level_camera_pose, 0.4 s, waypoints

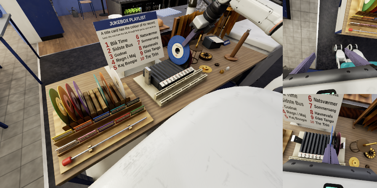R 245 298 639, -27 88 39, 82 0 57, 1. L -343 241 -109, 0 100 0, 68 0 74, 128. Base. Head -41 49. Camera 1303, 0 75 66, 100 0 0
R561575410473588539582500557001 L414560223500600500568500574128 B500500500 E500500

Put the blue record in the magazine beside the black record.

R561576409473588539582500557000 E500499
